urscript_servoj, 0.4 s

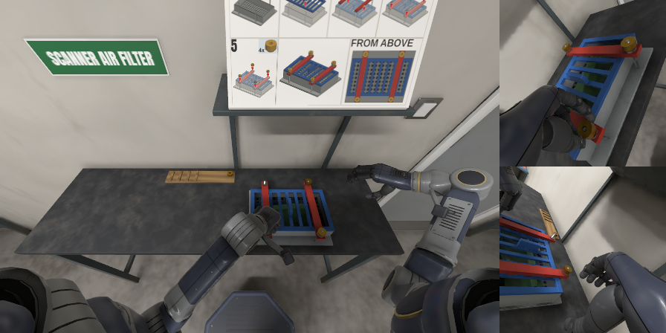R joints 62 38 -21 77 76 -106 -73, 453 -378 181, 21 31 -93, 53 76 38, 65, tips 15 7 124, 21 86 126, 4 87 125, -12 87 122, -28 89 109. L joints -36 5 -14 114 -8 -83 13, 336 -63 101, 0 0 -100, -82 58 0, 3, tips -1 -34 125, 30 -60 126, 7 -45 70, -10 -41 62, -21 -41 56. Torso joints 686. Base. Head 0 49. Camera 111 -2 685, 66 0 -75, 0 -100 0
servoj([1.0897, 0.6601, -0.3587, 1.3473, 1.3295, -1.8531, -1.2684]) # right
rq_move(84) # right
set_thumb([0.015, 0.007, 0.124]) # right
set_index([0.021, 0.086, 0.126]) # right
set_middle([0.004, 0.087, 0.125]) # right
set_ring([-0.012, 0.087, 0.122]) # right
set_little([-0.028, 0.089, 0.109]) # right
servoj([-0.6211, 0.0816, -0.2421, 1.9961, -0.1347, -1.4429, 0.2266]) # left
rq_move(247) # left
set_thumb([-0.001, -0.034, 0.125]) # left
set_index([0.030, -0.060, 0.126]) # left
set_middle([0.007, -0.045, 0.070]) # left
set_ring([-0.010, -0.041, 0.062]) # left
set_little([-0.021, -0.041, 0.056]) # left
set_torso([0.686])
set_base([0.000, 0.000, 0.0000])
set_head([0.0010, 0.8496])

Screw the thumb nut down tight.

set_thumb([0.015, 0.006, 0.124]) # right
set_ring([-0.013, 0.087, 0.122]) # right
rq_move(209) # left
set_thumb([0.013, -0.024, 0.125]) # left
set_index([0.016, -0.070, 0.126]) # left
set_base([0.000, 0.000, -0.0004])
